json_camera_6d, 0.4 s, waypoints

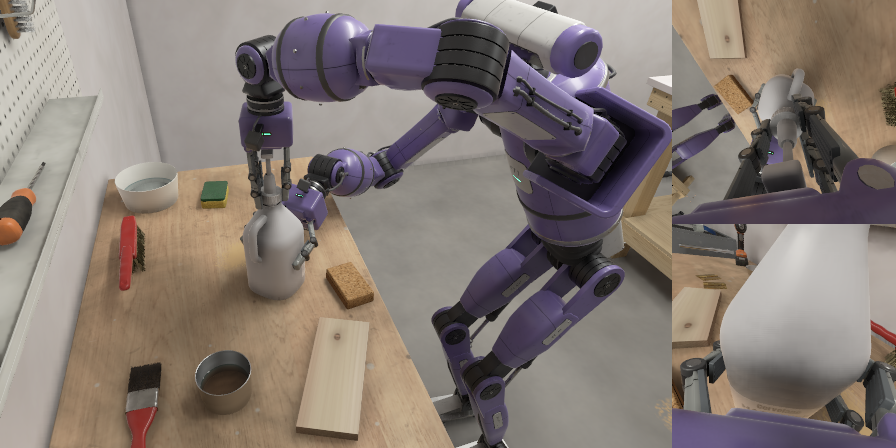R -133 66 1021, -44 77 -46, -88 -29 37, 108. L -123 -66 939, -1 81 58, -100 3 -6, 35. Camera 732, 1 -81 -58
{"right": {"position": [-0.133, 0.066, 1.021], "rotation": [-0.154, -0.576, -0.803, -0.882, -0.285, 0.374], "gripper": 0.108}, "left": {"position": [-0.123, -0.066, 0.939], "rotation": [0.066, 0.580, -0.812, -0.998, 0.030, -0.059], "gripper": 0.035}}

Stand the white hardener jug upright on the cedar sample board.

{"right": {"position": [-0.133, 0.066, 1.021], "rotation": [-0.160, -0.583, -0.797, -0.883, -0.277, 0.380], "gripper": 0.097}, "left": {"position": [-0.124, -0.064, 0.938], "rotation": [-0.739, 0.381, -0.557, -0.674, -0.438, 0.595], "gripper": 0.023}}
